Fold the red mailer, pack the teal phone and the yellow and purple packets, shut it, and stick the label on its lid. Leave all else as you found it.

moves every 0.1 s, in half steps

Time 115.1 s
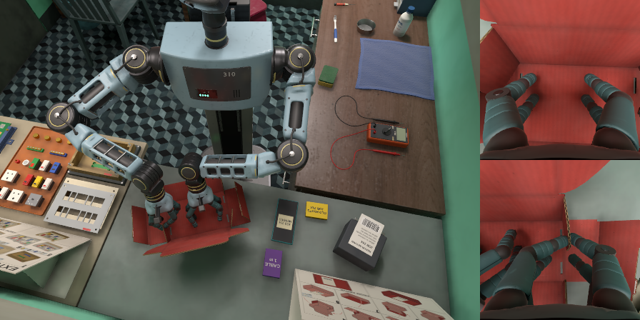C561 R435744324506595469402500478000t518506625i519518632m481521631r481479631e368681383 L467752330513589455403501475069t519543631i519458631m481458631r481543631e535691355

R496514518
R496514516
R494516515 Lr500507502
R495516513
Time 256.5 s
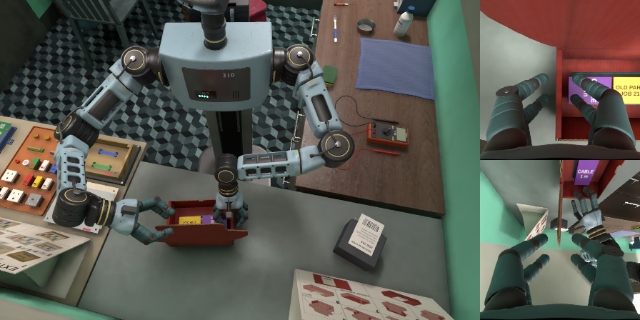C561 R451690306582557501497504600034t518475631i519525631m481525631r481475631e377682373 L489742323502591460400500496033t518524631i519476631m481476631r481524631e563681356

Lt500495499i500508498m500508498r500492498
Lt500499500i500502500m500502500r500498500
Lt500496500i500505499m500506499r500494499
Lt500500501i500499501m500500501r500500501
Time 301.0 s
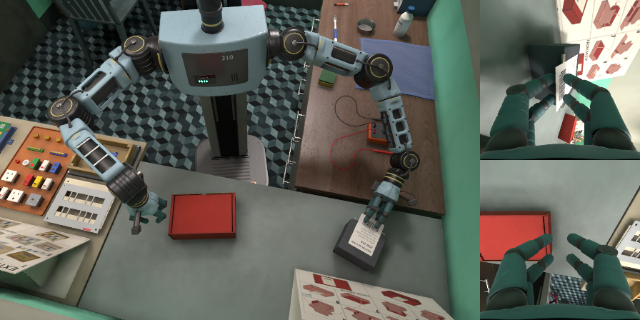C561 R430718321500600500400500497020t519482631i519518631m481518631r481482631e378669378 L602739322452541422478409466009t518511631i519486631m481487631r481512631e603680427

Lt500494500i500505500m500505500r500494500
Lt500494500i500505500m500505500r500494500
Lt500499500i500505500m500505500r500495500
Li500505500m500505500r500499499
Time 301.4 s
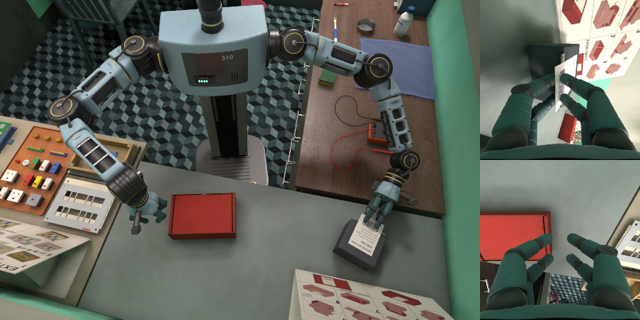C561 R430718321500600500400500497020t519482631i519518631m481518631r481482631e378669378 L602739322452540422478409466000t518508632i519491632m481491632r481508632e603680427

Lt500495498i500504498m500504498r500494497
Lt500490496i500509495m500509495r500488494
Lt500487494i500514492m500514492r500482491
Lt500488494i500515492m500515492
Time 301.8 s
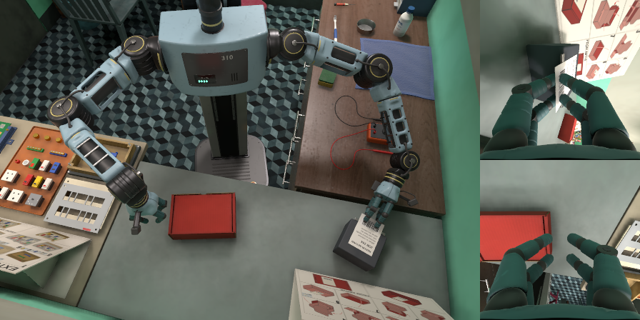C561 R430718321500600500400500497020t519482631i519518631m481518631r481482631e378669378 L602739322452540422478408466000t518506631i519493631m481493631r481506631e603680427

hold
hold
L499494502
L497486501
L498480499
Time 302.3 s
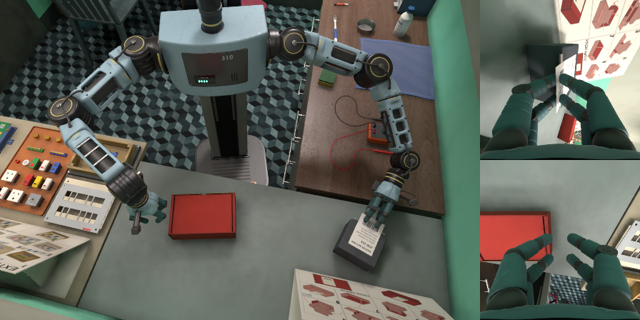C561 R430718321500600500400500497020t519482631i519518631m481518631r481482631e378669378 L602738321452540422478408466000t518505631i519493630m481493630r481505631e603680427

L496476499
L494470493
L493462491
L490458488
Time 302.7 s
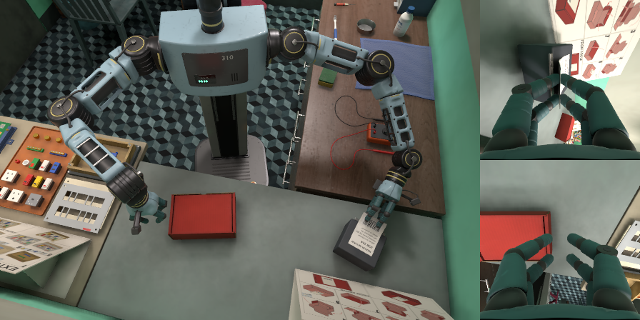C561 R430718321500600500400500497020t519482631i519518631m481518631r481482631e378669378 L602734320452541422478409466000t518505631i519494630m481494630r481505631e603678428

L489460485
L487460484
L489458485
L489452485
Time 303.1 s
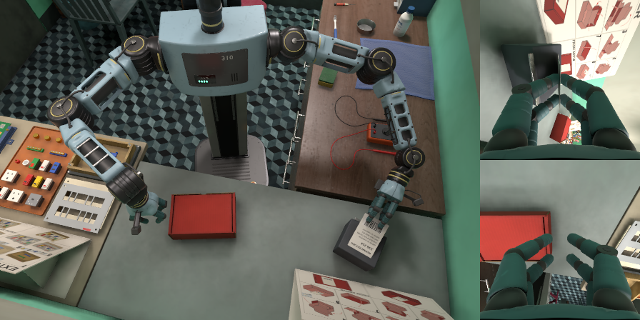C561 R430718321500600500400500497020t519482631i519518631m481518631r481482631e378669378 L600727317452541422478409466000t518505631i519494630m481494630r481505631e604676428

L487446484
L487442484
L487440484
L485438484
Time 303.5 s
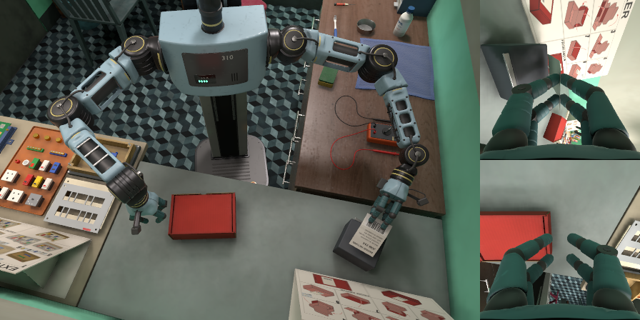C561 R430718321500600500400500497020t519482631i519518631m481518631r481482631e378669378 L598718315452541422478409466000t518505631i519494630m481494630r481505631e604673428

L487440484
L489456489
hold
hold
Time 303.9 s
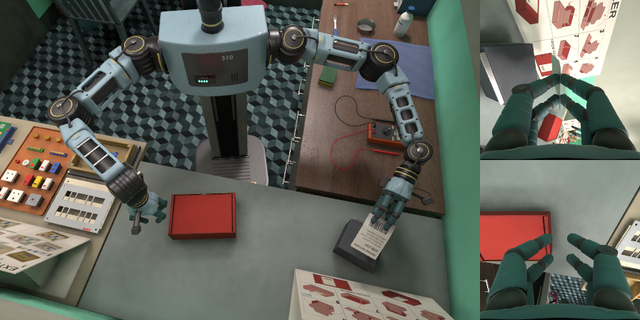C561 R430718321500600500400500497020t519482631i519518631m481518631r481482631e378669378 L596711312452541422478409465000t518505631i519494630m481494630r481505631e604672428

hold
hold
hold
hold
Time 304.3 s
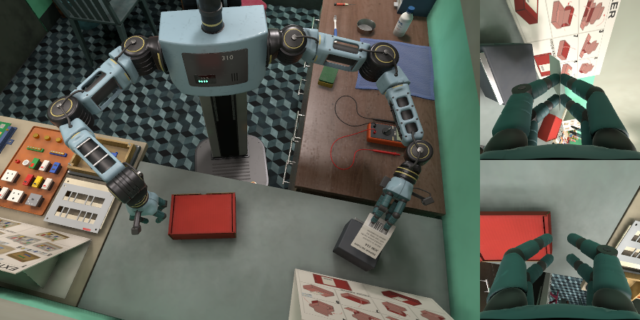C561 R430718321500600500400500497020t519482631i519518631m481518631r481482631e378669378 L596710312452541422478409466000t518505631i519494630m481494630r481505631e604672428

Le498514495
Le497524497
hold
Le496530499
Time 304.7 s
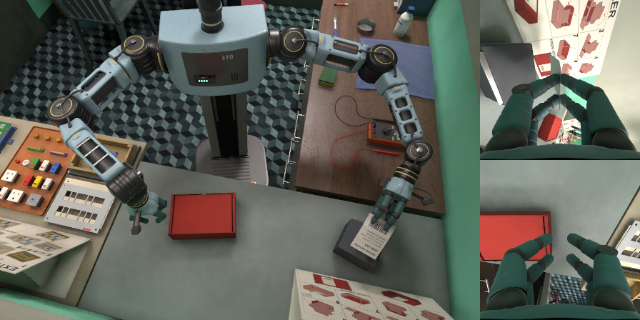C561 R430718321500600500400500497020t519482631i519518631m481518631r481482631e378668378 L596711312452541423478409466000t518505631i519494630m481494630r481505631e604674428

L476498506497496501500i500513494m500513494r500484492
L435498514492492504500
L396496521485488507500
L375498526482486508500
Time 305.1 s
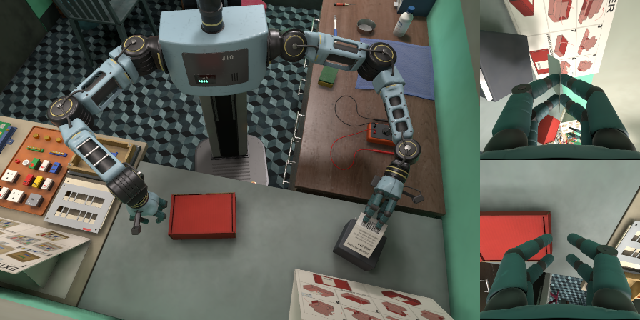C561 R430718321500600500400500497020t519482631i519518631m481518631r481482631e378669378 L588710313454537419481407469000t518505631i519494630m481494630r481505631e605674433

L368500527482484508500
L368502527484484509500
L368504527484486509500
L369506530486486510500
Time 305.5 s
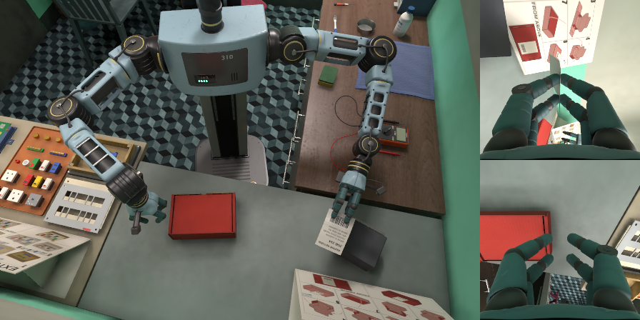C561 R430718321500600500400500497020t519482631i519518631m481518631r481482631e378669378 L569710316459527413487404476000t518505631i519494630m481494630r481505631e605674437

L373504531486484508500e479592509
L375500530487484506500e472596500
L374496528490484505500e465594485
L371496526496486505500
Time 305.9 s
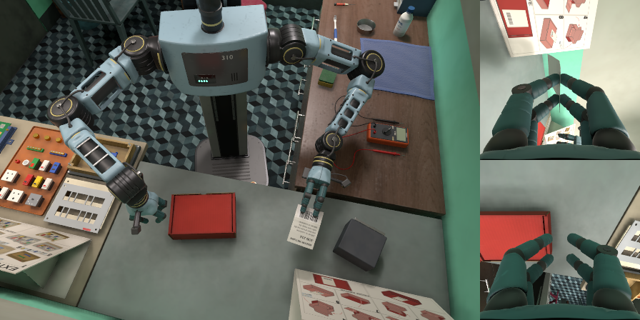C561 R430718321500600500400500497020t519482631i519518631m481518631r481482631e378669378 L545711321468518407494402483000t518505631i519494630m481494630r481505631e601690438

R504510491 L369496525501486503500
R512528473500502500500 L367496525506486500500
R515536465 L369498525510486497500
R512526474 L369498525513486499500
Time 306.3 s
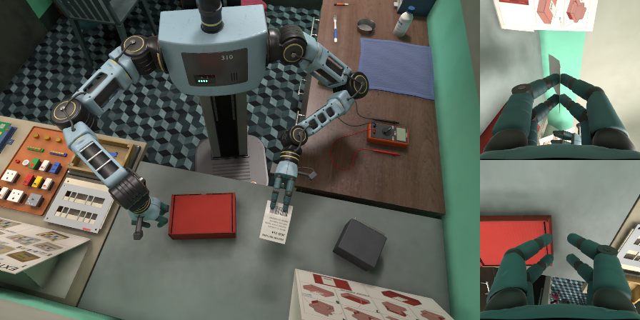C561 R432721318500600500400500498020t519482631i519518631m481518631r481482631e382670375 L523710325476520405496402481000t518505631i519494630m481494630r481505631e591705429

L369498525513486499500e384594433
L368496527513484499500
L368496527514484497500
L368496527513486499500
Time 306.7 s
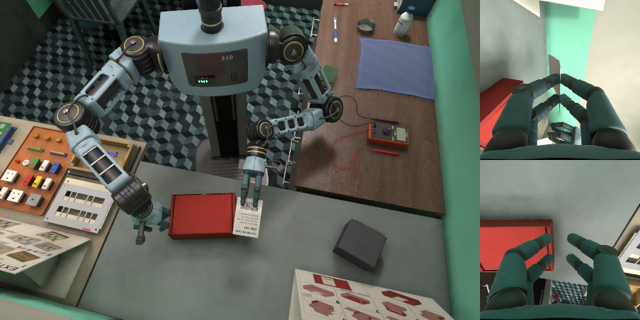C561 R432723316500600500400500498020t519482631i519518631m481518631r481482631e383670375 L504710328484526405497404474000t518505631i519494630m481494630r481505631e571720418

L369496525511486498500
L369496525511486498500
L369496525511486498500
L368496527513486499500
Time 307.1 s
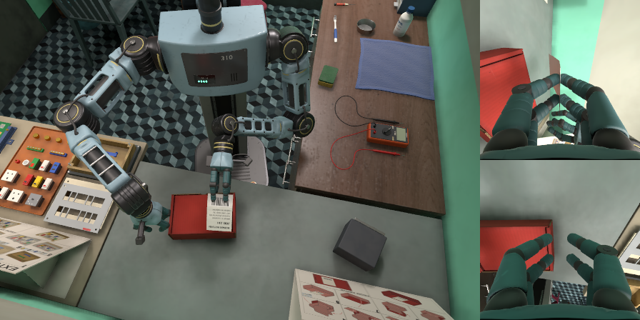C561 R432723316500600500400500498020t519482631i519518631m481518631r481482631e383670375 L479710332494534406499406466000t518505631i519494630m481494630r481505631e546725409

L379504525511486498500
L400522522511488500500
L430544516506492500500
L463564512
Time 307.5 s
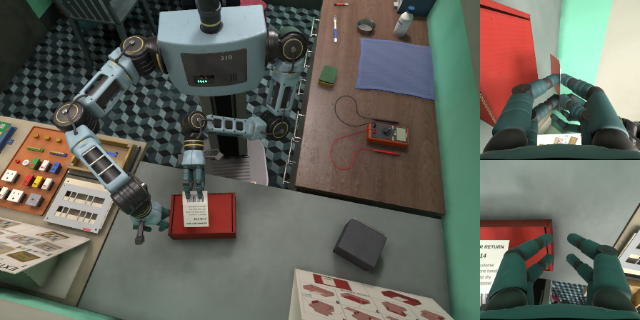C561 R432723316500600500400500498020t519482631i519518631m481518631r481482631e383670375 L461714336502540408501408460000t518505631i519494630m481494630r481505631e526723407

L486572508502500501500e500512523
L499568508e508516531
L502560511e507516533
L501550513e507514526
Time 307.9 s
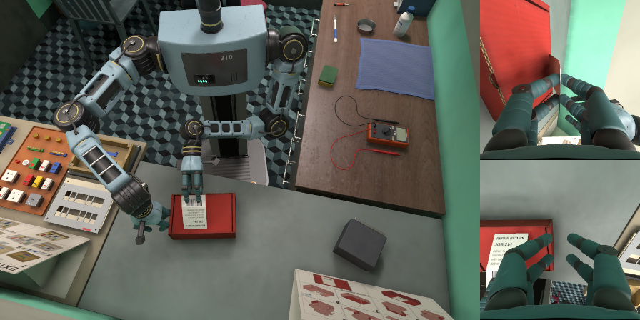C561 R432723316500600500400500498020t519482631i519518631m481518631r481482631e383670375 L459725337502541409501409459000t518505631i519494630m481494630r481505631e526726411

L500542517
L501540520
L502530518
L502518511
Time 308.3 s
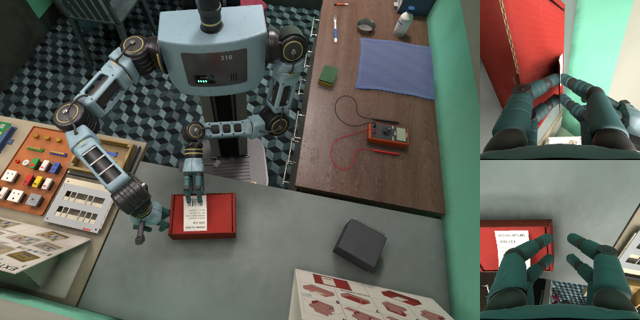C561 R432723316500600500400500498020t519482631i519518631m481518631r481482631e383670375 L459732339502541409501409459000t518505631i519494630m481494630r481505631e528727415

Lm500513494r500483491
hold
hold
hold
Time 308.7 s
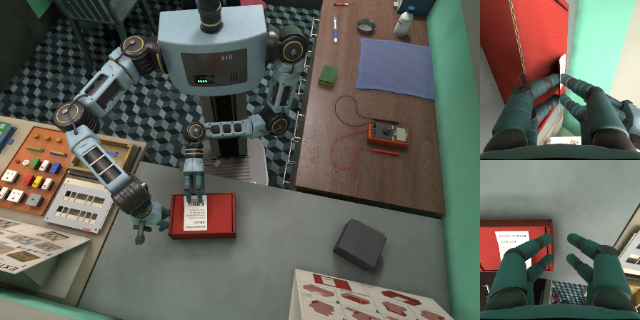C561 R432723316500600500400500498020t519482631i519518631m481518631r481482631e383670375 L459733340502541409501409459000t518505631i519494630m481494630r481505631e528728415

hold
L504498501
R503498503 L506498502
hold
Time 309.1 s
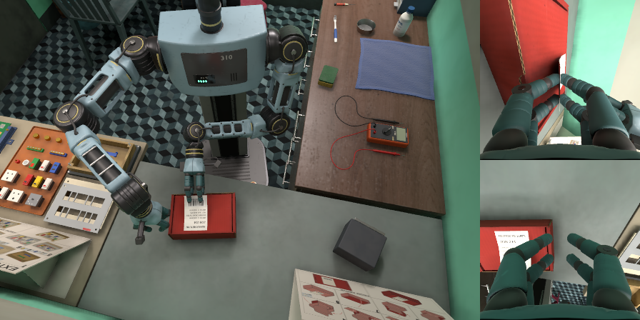C561 R432723316500600500400500498020t519482631i519518631m481518631r481482631e383670375 L459733340502541409501409459000t518505631i519494630m481494630r481505631e528728415

hold
hold
R544506508
R586516515
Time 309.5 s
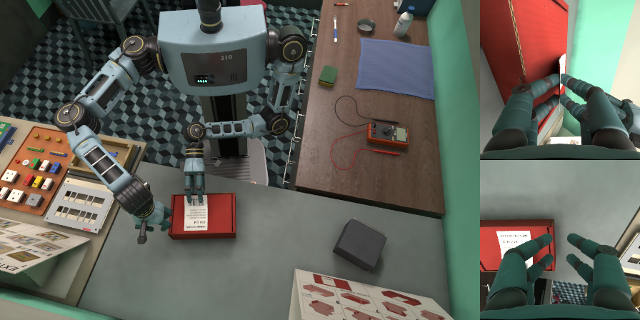C561 R435723317500600500400500498020t519482631i519518631m481518631r481482631e383671374 L459733340502541409501409459000t518505631i519494630m481494630r481505631e528728415

R620524522
R626528524
R611536523
R587544520
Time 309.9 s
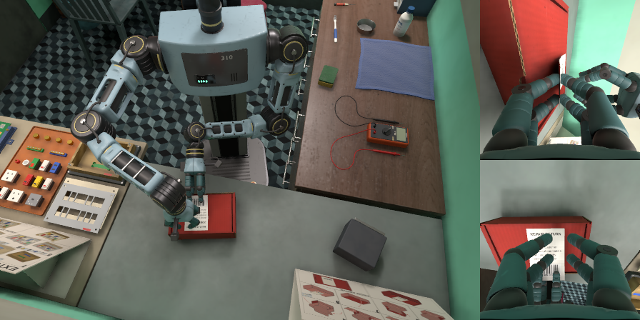C561 R455729320499600500400499498020t519482631i519518631m481518631r481482631e395673369 L459733340502541409501409459000t518505631i519494630m481494630r481505631e528728415

R553550518
R526550512
R508544507
R502536505
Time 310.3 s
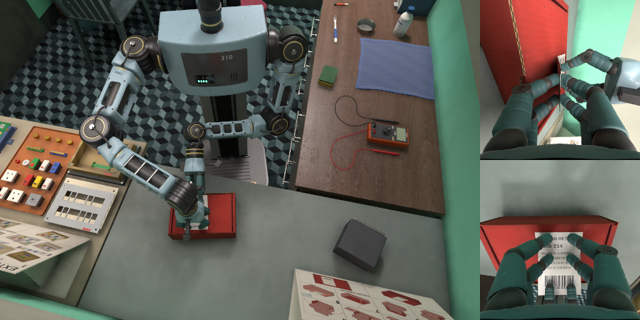C561 R460736322499600500400499498020t519482631i519518631m481518631r481482631e399677368 L459733340502541409501409459000t518505631i519494630m481494630r481505631e528728415

hold
R500516504
hold
hold
